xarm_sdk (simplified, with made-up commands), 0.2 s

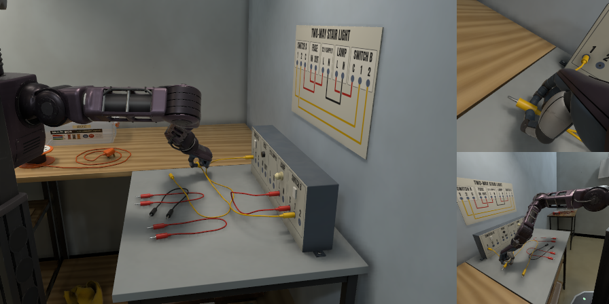R 426 -430 828, 31 20 -93, 55 -83 0, 1, tips 15 28 91, 15 47 92, 5 36 55, -8 33 50, -18 34 45. Base. Camera -782 -731 1309, 93 15 -32, 16 -99 0
arm.set_servo_cartesian([426.0, -429.9, 827.6, 179.9, -22.0, 33.5])
arm.set_gripper_position(15)
arm.move_thumb(14.7, 27.6, 90.6)
arm.move_index(15.4, 46.9, 92.1)
arm.move_middle(5.5, 36.4, 55.1)
arm.move_ring(-8.0, 33.4, 50.3)
arm.move_little(-17.7, 33.6, 45.0)
base.move(0.0, 0.0, 0.0)

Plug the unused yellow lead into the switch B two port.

arm.set_servo_cartesian([426.5, -430.2, 836.4, 180.0, -22.0, 33.4])
arm.set_gripper_position(0)
arm.move_thumb(16.7, 45.0, 80.7)
arm.move_index(19.5, 30.3, 80.1)
arm.move_middle(5.5, 36.4, 54.1)
arm.move_ring(-8.1, 33.5, 49.6)
arm.move_little(-17.5, 33.5, 44.2)
base.move(0.0, -0.1, 0.0)
